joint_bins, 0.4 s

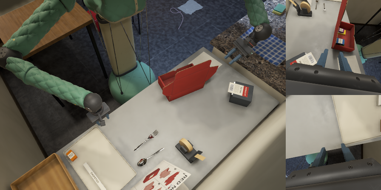R joints 49 71 -62 107 75 -83 27, 678 -498 127, 0 0 -100, 12 -99 0, 50. L joints 73 56 -82 91 124 -69 -75, 805 278 236, -13 -70 -71, -99 16 2, 35. Torso joints 831. Base. Camera 1205 -505 1151, -45 23 -86, 54 84 -5

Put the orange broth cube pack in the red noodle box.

130 139 127 90 142 139 64 115 128 128 128 128 128 128 128 80 128 128 128 128
